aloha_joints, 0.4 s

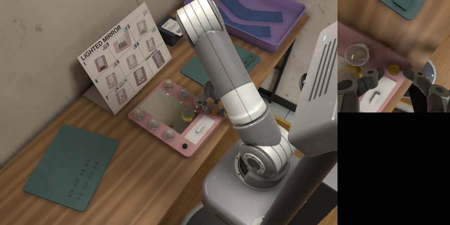R joints 3 43 -38 129 54 33 50, 375 -248 58, 1 0 -100, -87 -49 0, 38, tips 0 -31 175, 30 124 157, 0 30 178, -30 125 157. Torso joints 804. Base. Camera -56 546 1270, 38 -44 -81, -76 -65 0
[0.055, 0.751, -0.670, 2.257, 0.944, 0.577, 0.872, 0.25, 0.000, -0.031, 0.175, 0.030, 0.124, 0.157, 0.000, 0.030, 0.178, -0.030, 0.125, 0.157, 0.804, 0.000, 0.000, 0.000]

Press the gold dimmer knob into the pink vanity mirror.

[0.016, 0.731, -0.736, 2.273, 0.861, 0.599, 0.916, 0.25, 0.000, -0.031, 0.175, 0.030, 0.124, 0.158, 0.000, 0.031, 0.179, -0.030, 0.124, 0.157, 0.804, 0.000, 0.000, 0.000]
